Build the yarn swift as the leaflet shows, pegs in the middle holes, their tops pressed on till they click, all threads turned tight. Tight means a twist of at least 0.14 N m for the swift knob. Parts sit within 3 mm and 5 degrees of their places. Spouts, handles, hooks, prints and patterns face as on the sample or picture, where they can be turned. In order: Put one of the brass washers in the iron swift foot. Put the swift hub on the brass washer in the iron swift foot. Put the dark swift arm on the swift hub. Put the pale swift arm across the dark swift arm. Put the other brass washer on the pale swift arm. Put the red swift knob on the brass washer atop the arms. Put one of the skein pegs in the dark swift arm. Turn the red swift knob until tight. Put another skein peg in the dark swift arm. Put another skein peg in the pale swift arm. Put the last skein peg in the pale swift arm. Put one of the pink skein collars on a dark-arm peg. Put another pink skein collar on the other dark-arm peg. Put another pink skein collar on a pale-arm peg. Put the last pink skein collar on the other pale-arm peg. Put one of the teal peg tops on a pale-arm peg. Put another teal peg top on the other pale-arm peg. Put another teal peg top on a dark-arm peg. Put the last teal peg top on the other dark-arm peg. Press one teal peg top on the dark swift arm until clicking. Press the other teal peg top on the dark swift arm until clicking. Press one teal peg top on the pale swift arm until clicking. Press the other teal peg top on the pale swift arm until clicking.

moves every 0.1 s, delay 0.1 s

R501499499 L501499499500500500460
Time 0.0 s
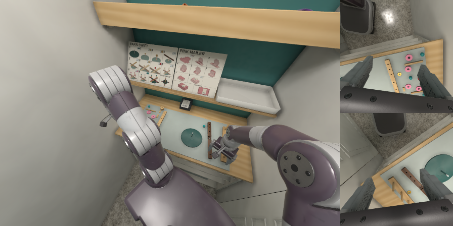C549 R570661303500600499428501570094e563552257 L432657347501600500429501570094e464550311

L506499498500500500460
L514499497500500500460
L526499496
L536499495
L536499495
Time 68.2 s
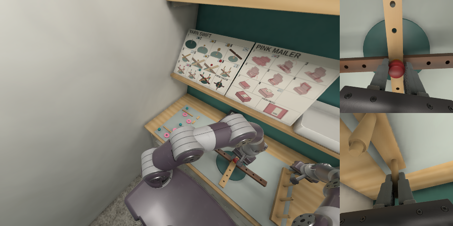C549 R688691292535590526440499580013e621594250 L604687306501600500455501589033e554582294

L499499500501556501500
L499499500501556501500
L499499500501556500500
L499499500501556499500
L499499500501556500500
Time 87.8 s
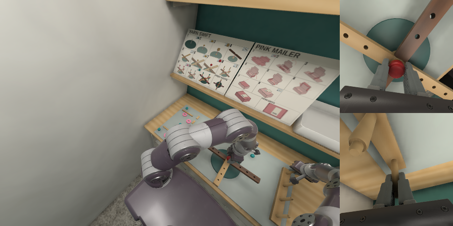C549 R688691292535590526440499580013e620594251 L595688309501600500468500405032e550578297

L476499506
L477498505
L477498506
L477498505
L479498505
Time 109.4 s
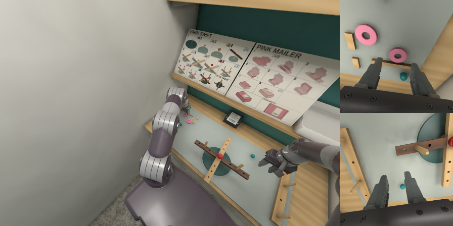C549 R626661286501600502425499566034e587558247 L538694415521595522428500569057e511595351

R547521475502513497500
R548522477502513496500
R549522481503512495500
R549521484503512495500
R548519488502512496500
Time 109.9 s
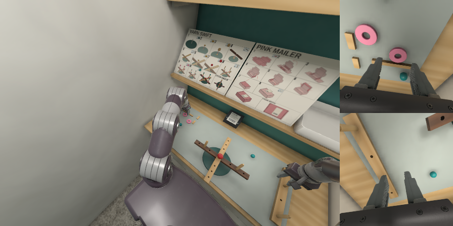C549 R651672275507600506442499581034e602566245 L538694415521595522428500569057e511595351

R545516492502511496500
R536511496502508496500
R524506498501505497500
R512502499500503498500
hold
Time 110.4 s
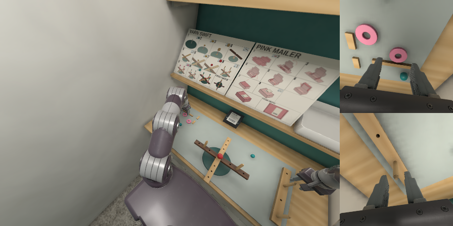C549 R670678273512599506455500589034e614578244 L538694415521595522428500569057e510595351

hold
hold
R500506500
R501513500
R502519500501501500500
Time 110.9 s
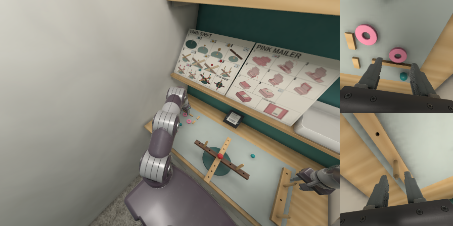C549 R670680273513599506455500589034e614578244 L538694415521595522428500569057e511595351

R503521500
R503521501
R502519500
R501514500
R501509500
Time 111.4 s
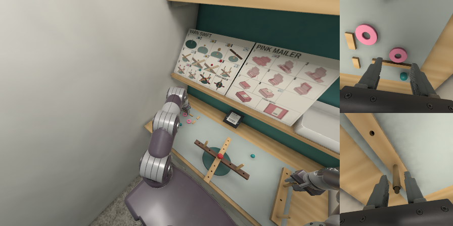C549 R672691273513599507456499590034e618586246 L538694415521595522428500569057e511595351

R500504500
hold
hold
R499499499500500500466
hold
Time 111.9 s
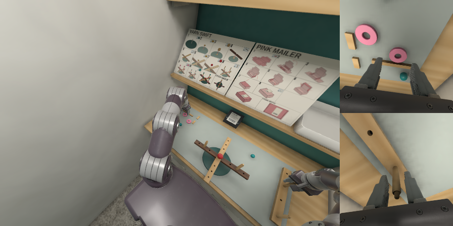C549 R672693274513599507456499590033e619588246 L538694415521595522428500569057e511595351

hold
R500499499
hold
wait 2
R499490499
R498481500500499499500
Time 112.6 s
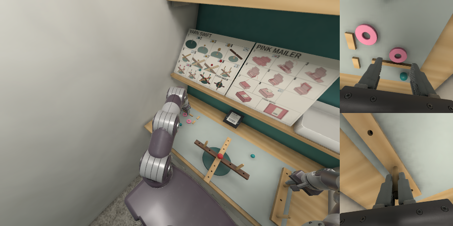C549 R672692274513599507456500590013e619588246 L538694415521595522428500569057e511595351

R492477505500496499500
R483479512500492500500
R472481523500487501500
R462484532500484501500
R456487536500483500500
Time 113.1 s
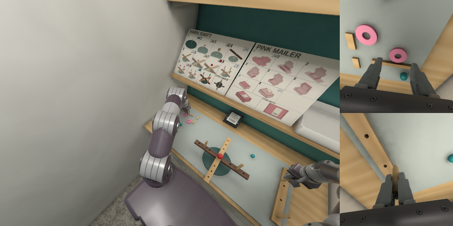C549 R663682281513599509443500582013e613580248 L538694415521595522428500569057e511595351

R454489536500482500500
R453491536500482501500
R453492537500482501500
R454493537500482501500
R453493537500482500500
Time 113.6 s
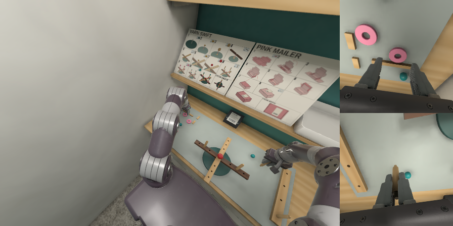C549 R638677303509599512418501558013e597573258 L538694415521595522428500569057e511595351

R453493537501482500500
R453493536501482501500
R455494535500483501500
R459495532500485501500
R468496524501488501500
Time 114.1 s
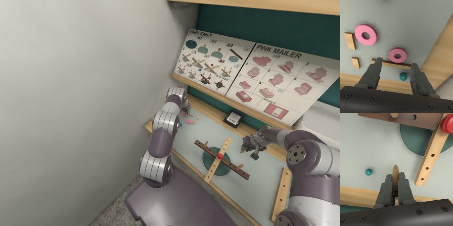C549 R617674320506599513405501533013e588572265 L538694415521595522428500569057e511595351

R479497516501492501500
R490498507
R497499501500499500500
R500499499
hold
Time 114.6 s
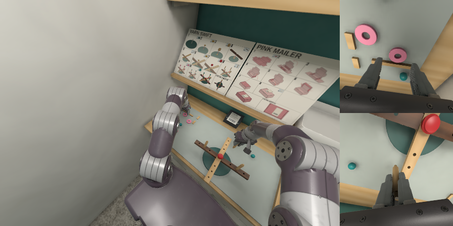C549 R609673326504599514403501523013e583573269 L538694414521595522428500569057e511595351

R499499500
R496501502
R492503506
R487505510
R484505512
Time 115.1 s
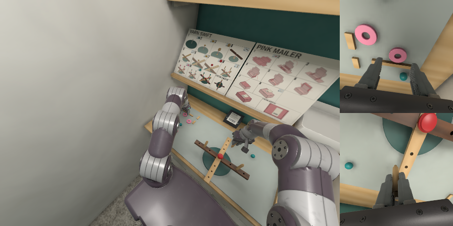C549 R607674329504599514403501523013e582574270 L538694415521595522428500569057e511595351

R486505510
R490503508
R494502503
hold
hold
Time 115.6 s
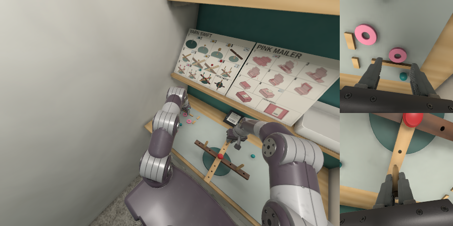C549 R601676333504599514403501523013e579577273 L538694414521595522428500569057e511595350

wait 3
R501498499
hold
hold
R500499498
hold
hold
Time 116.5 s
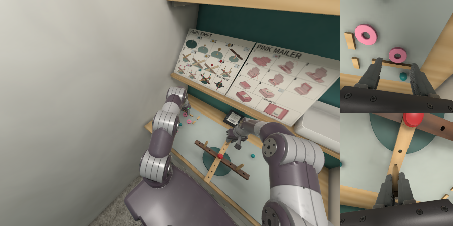C549 R602676333504599514403501523013e579576273 L538694414521595522428500569057e511595351

R500501499
R500503500
R500504500
R500505500
R500509499
R500512499
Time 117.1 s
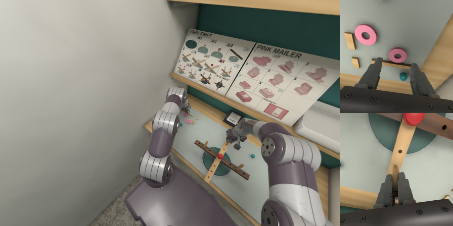C549 R602678334504599514403501523013e580578274 L538694414521595522428500569057e511595351

R500513498
R500513498
R500510498
hold
hold
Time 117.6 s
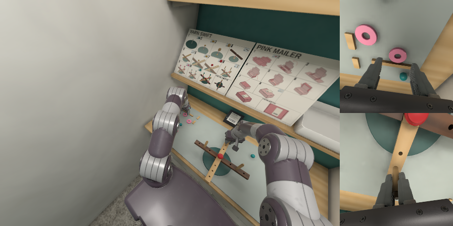C549 R602683334504599514403501523013e581581276 L538694415521595522428500569057e511595351

R500498497
R500492497
R500492498
R500495498500500500521
hold
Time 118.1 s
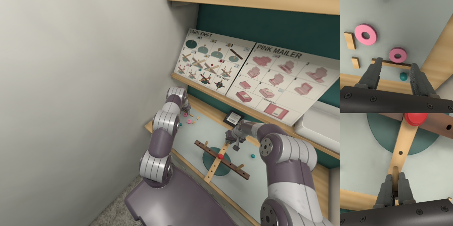C549 R602681334504599514403501523014e580579275 L538694414521595522428500569057e511595350

hold
hold
R500498499
R500490499
R500480498
R499473494
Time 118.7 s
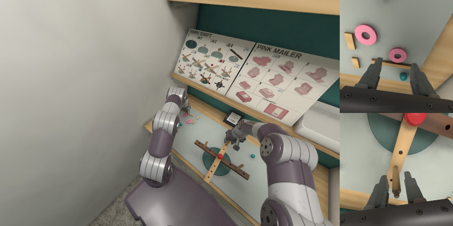C549 R602678334504599514403501523034e579577274 L538694414521595522428500569057e511595350

R499469489
R500464477500503500500
R500461465499508501500
R502462455498512501500
R505466450497515501500
